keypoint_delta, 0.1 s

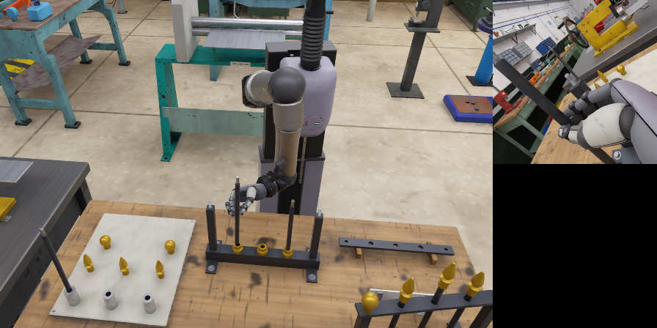R -19 727 737, -20 0 -98, -98 7 20, 7, tips 10 32 105, 18 52 106, 3 53 106, -8 34 55. Base. Camera 906, 0 61 79, 100 0 0

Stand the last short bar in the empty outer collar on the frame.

R499503500493502502508501499t501511496i500494498m500494498r500500500
